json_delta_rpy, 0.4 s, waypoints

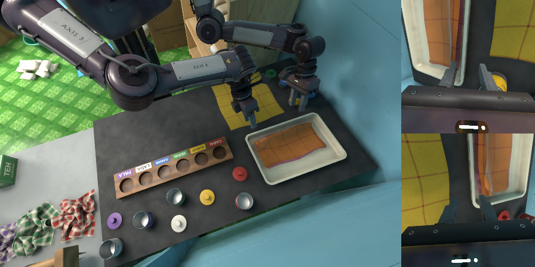R 475 125 72, 47 -1 -88, 82 -36 44, 41. L 557 304 76, 37 -24 -90, -82 37 -44, 41. Base. Camera 621 -205 693, -36 23 -91, 68 73 -8

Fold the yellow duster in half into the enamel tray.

{"right": {"position": {"x": -44.8, "y": 7.5, "z": -5.2}, "rotation": {"roll": 1.8, "pitch": 10.0, "yaw": -1.4}, "grip": 0.43}, "left": {"position": {"x": -45.5, "y": 5.3, "z": -6.4}, "rotation": {"roll": 5.9, "pitch": 8.0, "yaw": 1.0}, "grip": 0.43}, "base": {"forward": -0.1, "left": 0.1, "turn_left": 0.0}}
